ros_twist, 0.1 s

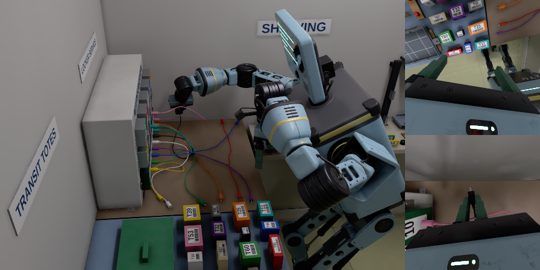R 609 -526 92, 11 -47 -88, -98 -22 -1, 14. L 356 214 334, 0 -1 -100, -48 -88 1, 110. Base. Camera 626 1226 1056, -6 -84 -53, -100 8 -1

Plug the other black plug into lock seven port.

right_twist: {linear: {x: -0.007, y: 0.020, z: 0.080}, angular: {x: -0.02, y: 0.01, z: 0.77}}
right_gripper: {position: 0.000}
left_twist: {linear: {x: 0.000, y: 0.000, z: 0.000}, angular: {x: 0.00, y: 0.00, z: 0.00}}
left_gripper: {position: 0.110}
cmd_vel: {linear: {x: 0.000, y: 0.000}, angular: {z: 0.00}}
